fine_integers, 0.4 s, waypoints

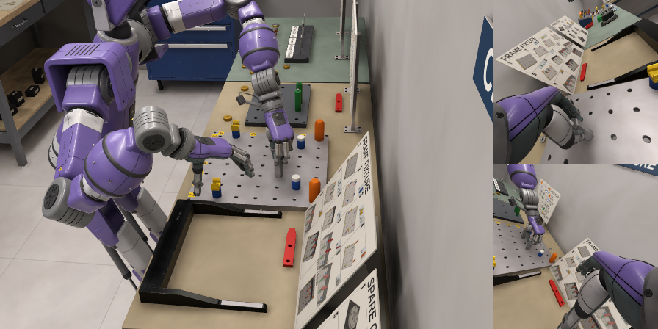R 389 -383 242, 14 10 -99, 81 56 17, 96, tips 15 -12 123, 21 106 124, 4 106 125, -13 107 122. L 471 -18 63, 0 0 -100, -51 86 0, 14, tips 16 -32 124, 24 -60 125, 6 -62 125, -10 -41 57. Base. Camera 626 -1335 924, -15 82 -55, 99 15 -6
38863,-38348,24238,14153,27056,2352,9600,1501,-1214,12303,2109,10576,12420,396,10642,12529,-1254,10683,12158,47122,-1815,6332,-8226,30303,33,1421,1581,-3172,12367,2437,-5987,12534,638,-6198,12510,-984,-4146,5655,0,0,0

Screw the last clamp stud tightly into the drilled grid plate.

38781,-38320,24330,14143,27044,2356,9600,1492,-1200,12307,2113,10562,12425,393,10631,12533,-1256,10665,12164,47239,-1874,6426,-3665,31187,29,14,1865,-6033,11198,2100,-4391,11885,522,-4688,11809,-981,-4133,5655,-19,19,1
